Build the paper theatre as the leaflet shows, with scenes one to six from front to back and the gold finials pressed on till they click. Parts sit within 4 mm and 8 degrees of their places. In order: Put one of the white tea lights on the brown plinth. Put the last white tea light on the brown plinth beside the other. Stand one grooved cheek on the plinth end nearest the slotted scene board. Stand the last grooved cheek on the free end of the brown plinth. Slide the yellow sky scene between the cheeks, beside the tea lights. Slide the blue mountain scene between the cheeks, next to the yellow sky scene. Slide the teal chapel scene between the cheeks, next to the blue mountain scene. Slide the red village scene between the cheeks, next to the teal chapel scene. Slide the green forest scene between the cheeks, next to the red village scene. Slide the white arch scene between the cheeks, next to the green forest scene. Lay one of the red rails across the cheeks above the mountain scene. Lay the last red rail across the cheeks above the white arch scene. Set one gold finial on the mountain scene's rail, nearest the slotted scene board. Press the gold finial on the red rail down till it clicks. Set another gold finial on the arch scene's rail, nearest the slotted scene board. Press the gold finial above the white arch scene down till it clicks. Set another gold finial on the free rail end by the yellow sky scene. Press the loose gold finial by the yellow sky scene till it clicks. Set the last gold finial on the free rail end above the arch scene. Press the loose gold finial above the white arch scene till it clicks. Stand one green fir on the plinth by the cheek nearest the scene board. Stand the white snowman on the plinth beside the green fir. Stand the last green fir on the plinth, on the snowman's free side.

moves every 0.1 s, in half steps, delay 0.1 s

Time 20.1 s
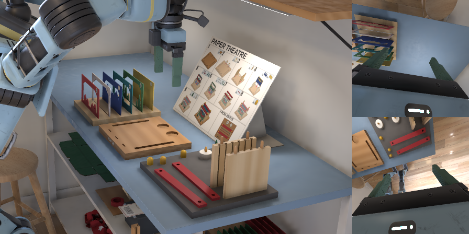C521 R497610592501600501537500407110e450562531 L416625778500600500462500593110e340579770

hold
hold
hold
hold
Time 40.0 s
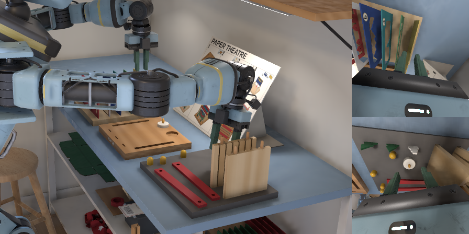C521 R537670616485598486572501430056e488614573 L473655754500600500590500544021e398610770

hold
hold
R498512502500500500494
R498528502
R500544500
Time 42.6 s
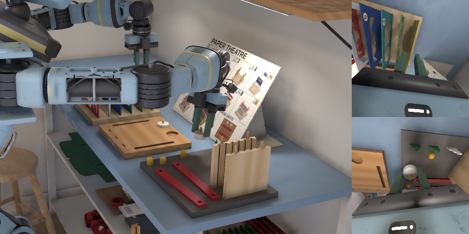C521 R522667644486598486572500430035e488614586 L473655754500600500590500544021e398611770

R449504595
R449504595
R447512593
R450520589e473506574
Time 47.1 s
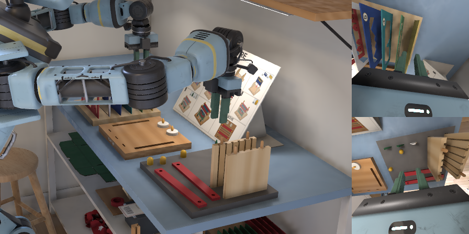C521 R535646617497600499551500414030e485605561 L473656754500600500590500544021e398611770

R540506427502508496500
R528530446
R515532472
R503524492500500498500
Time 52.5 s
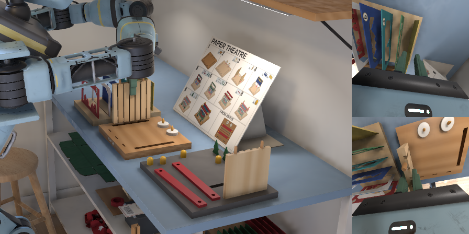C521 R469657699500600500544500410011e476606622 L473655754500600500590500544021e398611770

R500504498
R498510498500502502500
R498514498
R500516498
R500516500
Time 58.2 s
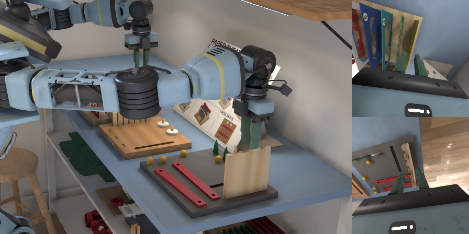C521 R551650585500600501546501411030e482607551 L473655754500600500590500544021e398611770

R498552500
R500560500502498500500
R500548500
R500526500500500500500
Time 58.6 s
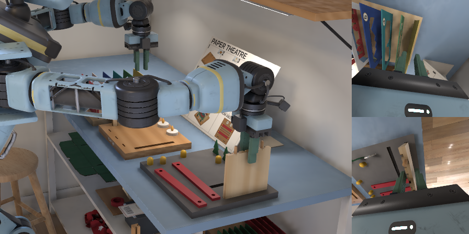C521 R551661585500600502546501411024e482611550 L473655754500600500590500544021e398611770

R500510500
hold
hold
R500500500500500500476
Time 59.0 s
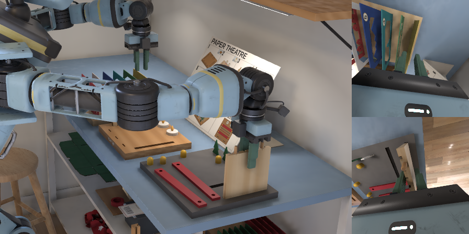C521 R551663585500600501546501411024e482613550 L473655754500600500590500544021e398611770

hold
hold
hold
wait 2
R500490500
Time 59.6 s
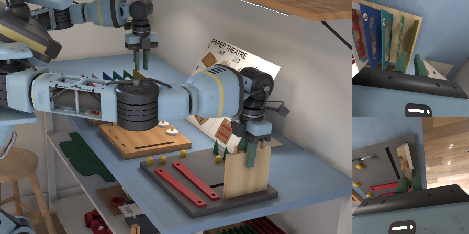C521 R551663585500600501546501411011e482613550 L473655754500600500590500544021e398611770

R498478500
R497456506
R490438513
R470438536e495470495
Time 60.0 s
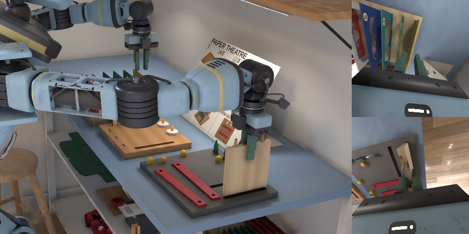C521 R550657586500600502546501411011e482611550 L473655754500600500590500544021e398611770

R450448556e495472493
R438466570
R434478574
R433494577500502502500
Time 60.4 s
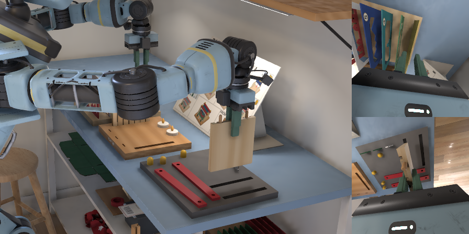C521 R539647599501600501546501411011e481606549 L473655754500600500590500544021e398611770

R433498577
R433500578e506498517
R433498578e507494521
R431498577500502500500e510494529
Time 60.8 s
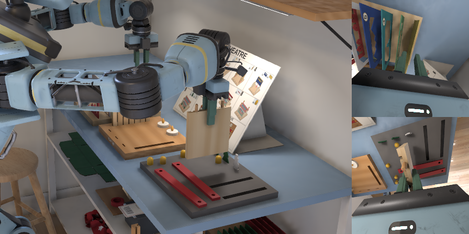C521 R524647615500600501545501411011e482606551 L473655754500600500590500544021e398611770

R433500577e510494535
R433500577
R433500578
R433502577
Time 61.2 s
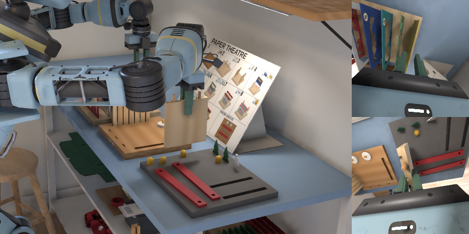C521 R510647632500600500544500410011e485605559 L473655754500600500590500544021e398610770

R433502577
R432510575502502500500e507494556
R436520572
R454534554
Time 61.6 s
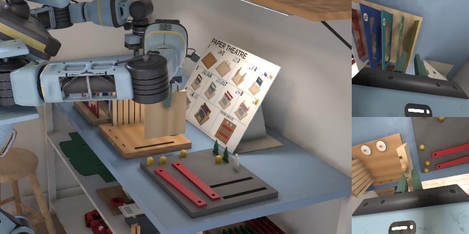C521 R495648649501600501544501410011e487605571 L473655754500600500590500544021e398610770

R471548530
R488538514
R496522502
R500508500
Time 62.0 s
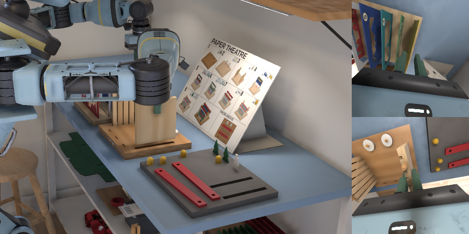C521 R490657655500600501544501410011e488608578 L473655754500600500590500544021e398610770

R500502500
R500500500
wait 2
R500504498 L500510498500500502500
R498512498498500502500 L502522498
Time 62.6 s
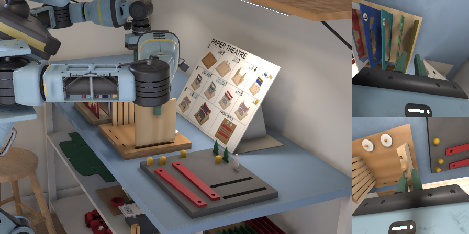C521 R490657655500600501544501410011e488609578 L473655754500600500590500544021e398610770

R498516498 L502534498
R500516500 L500538498500500502500
R500516500 L500530498
R500516500 L502518498500500500478
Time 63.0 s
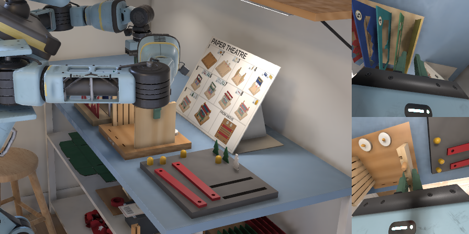C521 R489661655499600500544501410011e488611578 L473662754499600501590501544021e398613769

R500514500
R500510500
hold
hold
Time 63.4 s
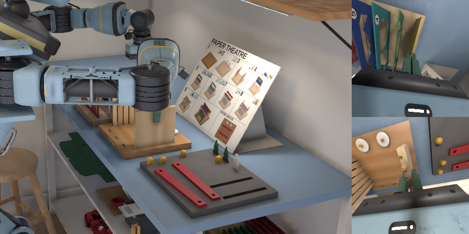C521 R489663655500600500544500410011e488612578 L473664754499600501590501544001e398614769

hold
R500500500500500500500
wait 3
R502502500500500500513 L500500500
hold
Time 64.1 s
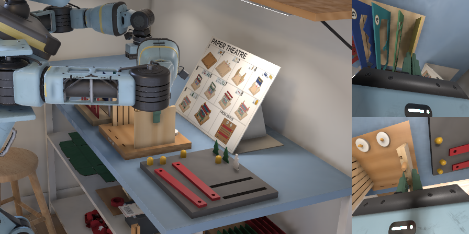C521 R489663655500600500544500410011e488612578 L473664754498600501590501544001e398614769

R500504500500500502500
hold
hold
hold
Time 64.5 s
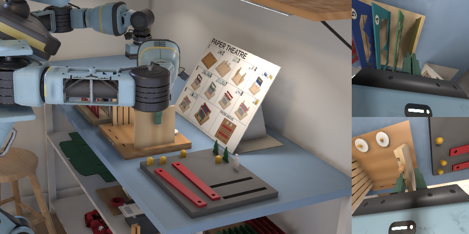C521 R489664655499600500544501410024e488613578 L473664754498600501590501544001e398614769

hold
hold
hold
hold
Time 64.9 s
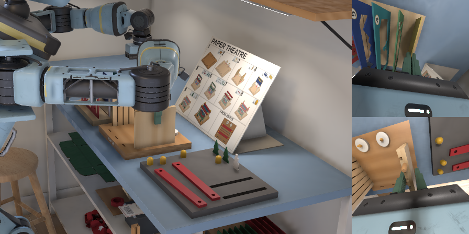C521 R489664655499600500544501410024e488613578 L473664754499600501590501544001e398614769

hold
hold
hold
hold
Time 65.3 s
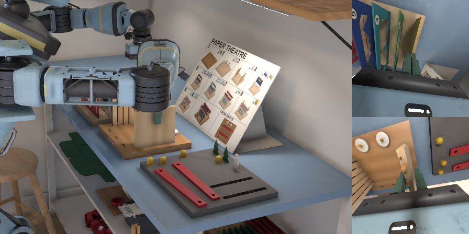C521 R489664655499600500544501410024e488613578 L473664754499600501590501544001e398614769

hold
R500484500 L500490500
R500466500 L500476500
R503440494500498500500 L500454498
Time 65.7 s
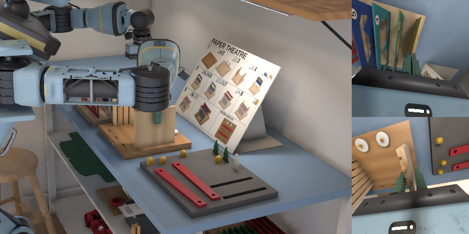C521 R489663655499600500544501410024e488612578 L473663754498600501590501544001e398613769

R510426485500494500500 L501436492
R520444465500482500500 L505420477
R526478449500470500514 L509412461
R528498446500464500500 L513416444e528456479
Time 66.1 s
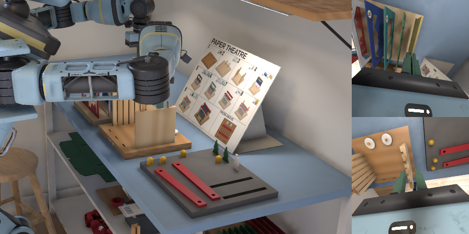C521 R491650651499600501549501413024e487607575 L474650752499600501590501544001e400608768

R525506453500464500500e495502458 L516428432e535452474
R523510457500464500500e493498461 L517438421e536450465
R523510459500464500500 L520444415e536452462
R521516457500464500500 L521456409e539454455
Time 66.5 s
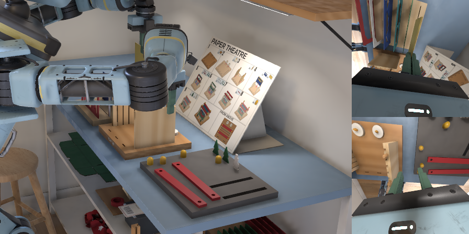C521 R497650640499600501571501430038e486607565 L477634737499600501590501544001e407598762

R523514457500462500500 L521462407e538454451
R523514457500462500500 L521466405498502500500e542464447
R521514459500464500500 L523470405e544474442
R521514459500464500500 L523474405
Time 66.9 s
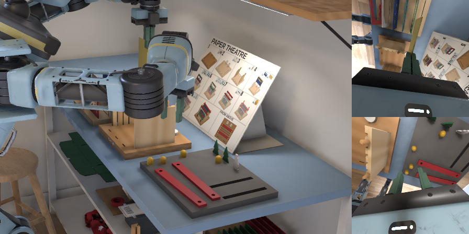C521 R502653631499600501588501452038e484609557 L481625717499600501590501543001e416589752

R523512457500464498500 L523476403
R523512457500464498500 L522486401
R521514457500464500500 L521498405
R521514459500464500500 L516522430e525502455
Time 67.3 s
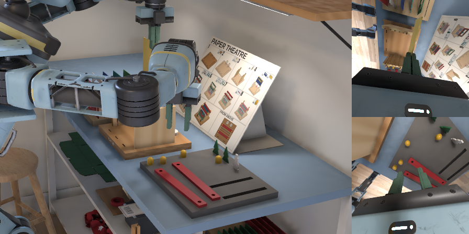C521 R507656622500600501598500478038e482611549 L486620696498600500590501543001e425585737

R521514459500464500500 L511540458
R521514459500464500500 L504536483
R523514459500464500500 L500522496
R523516459500464500500 L500510500
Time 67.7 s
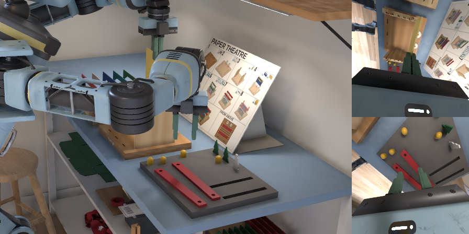C521 R511659613499600501600501505038e479613543 L489626685499600500590501543001e429587731

R521518459500464500500 L500504502
R519522457500462500500
R519530459500464500500
R520542463500472500500e490504483
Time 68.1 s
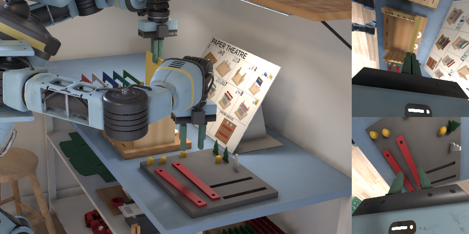C521 R516663604499600501595501533038e476614538 L489628685499600500590501543001e429588731

R515550470500482500500e493508489
R508540485
R502524496500498500500
R500510500
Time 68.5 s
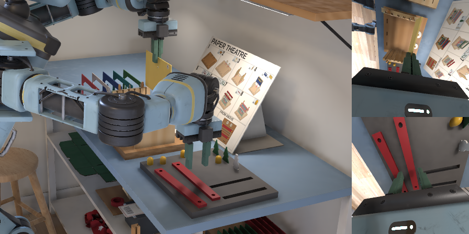C521 R519673597499600501589501546038e474616535 L489628685499600500590501543001e429588731

R500504500 L500500500
hold
hold
hold
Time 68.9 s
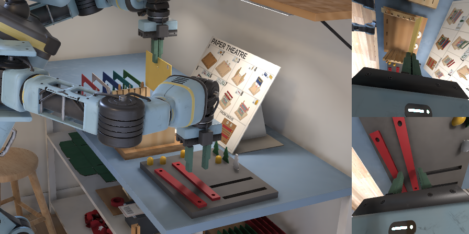C521 R519674597499600501589501546038e474617535 L489628685499600500590501543001e429588731

L500506498502498500500
L500512498504498498500
L500516498
L500520500
L500534500
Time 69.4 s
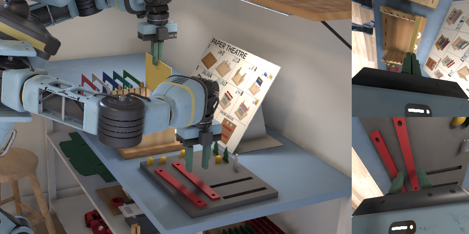C521 R519674597499600501589501546038e474617535 L489630685500600502590499544001e429589731

L500548500
L500558500
L500564500e503526508
L500566500
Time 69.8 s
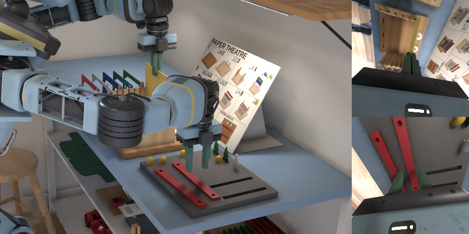C521 R519674597499600501589501546038e474617535 L488640685500600502590499544001e430594733

L500564500
L500562500
L500556502
L500540500
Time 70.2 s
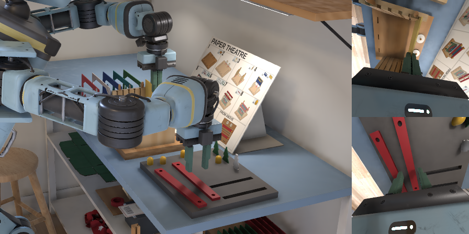C521 R519674597499600501589501546038e474617535 L488654685500600502590499544001e430601735

L500522500
L500508500
L500502500
hold
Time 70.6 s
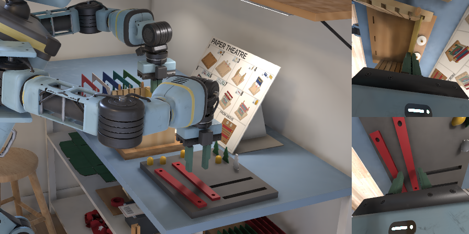C521 R519674597499600501589501546038e474617535 L488660685500600502590499544001e431604735

hold
L500500500500500500511
hold
hold
hold
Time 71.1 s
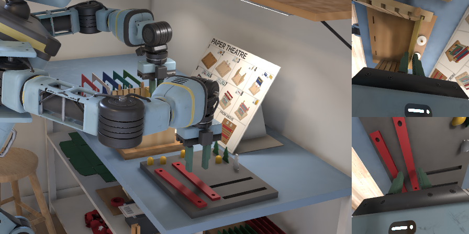C521 R519674597499600501589501546038e474617535 L488660685500600502590499544012e431604735

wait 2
L500484500
L498464502e496476500
Re500490500 L488440516e487462512
L476428533500500500510
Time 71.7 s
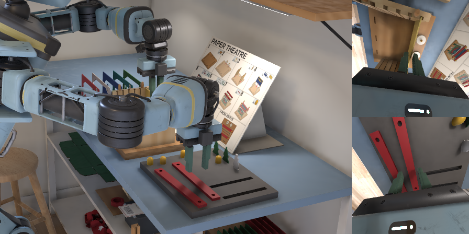C521 R519674597499600500589501546038e474617535 L488656685500600502590499544012e430602735

L456442558500500502500
L443462577
L434488586e433494582
L434498586e425498581
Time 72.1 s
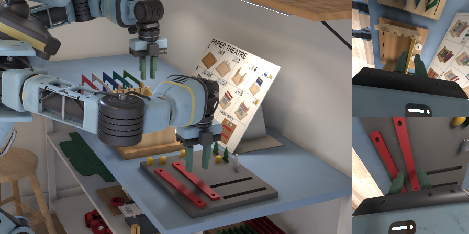C521 R519674597499600501589501546038e474616535 L480644696499600502590500544022e422596747

L434504586e424504573
L434506586498500502500
L434508588
L434508588
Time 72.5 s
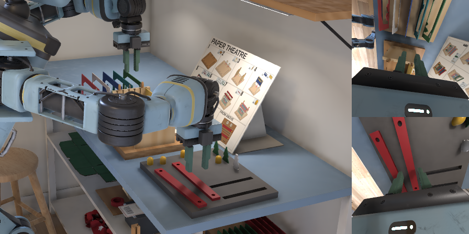C521 R519674597499600501589501546038e474616535 L465644716499600501590500544022e405597763

L434514586
L437522582e412514541
L449536566
L465546546
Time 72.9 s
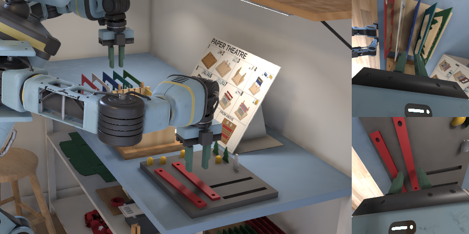C521 R519674597499600501589501546038e474616535 L451648735499600501590501544022e386601774

R500502500 L483542524
L495526507
hold
hold
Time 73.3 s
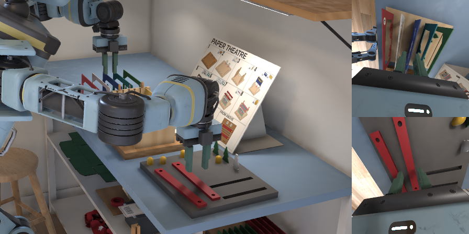C521 R519674597499600501589501546038e474616535 L446656741499600501590501544022e379605777

L502500500
hold
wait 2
L500508500500500500497
L500518500
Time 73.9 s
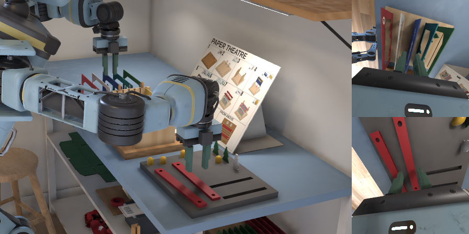C521 R519674597499600501589501546038e474616535 L446656741499600501590501544022e379605777

L498530502
L500534502
L500528500
L500516500
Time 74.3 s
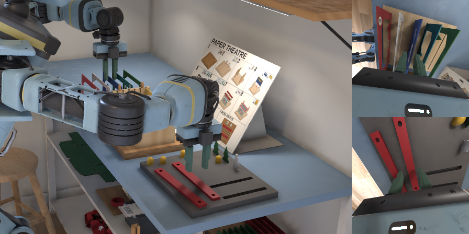C521 R519674597499600501589501546038e474616535 L446662741499600501590501544019e379608777

L500506500
hold
L500500500500500500481
hold
